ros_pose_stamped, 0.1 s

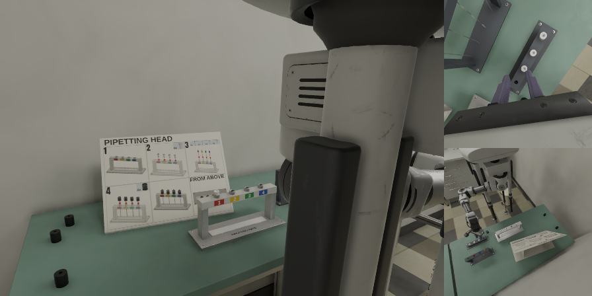R 557 -415 92, 19 -24 -95, -79 -62 -1, 33. Base. Camera 11 322 449, 82 -52 -24, -54 -84 1
pose: {position: {x: 0.5567, y: -0.4148, z: 0.0920}, orientation: {x: 0.888, y: -0.433, z: 0.141, w: 0.065}}
gripper: {position: 0.0329}
base: {forward: 0.0000, left: 0.0000, turn_left: 0.000}

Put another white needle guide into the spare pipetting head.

pose: {position: {x: 0.5533, y: -0.4323, z: 0.0560}, orientation: {x: 0.880, y: -0.448, z: 0.142, w: 0.073}}
